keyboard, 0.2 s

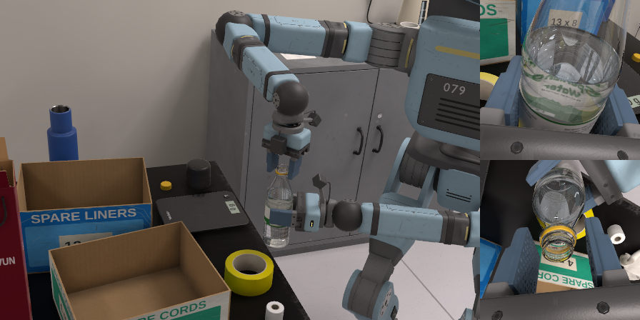R 145 717 1278, 0 100 0, 85 0 -53, 44. L 137 830 1281, -100 0 8, 8 0 100, 57. Camera 966, 3 48 88, 100 -6 0

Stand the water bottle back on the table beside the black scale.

R> x2 L> x3
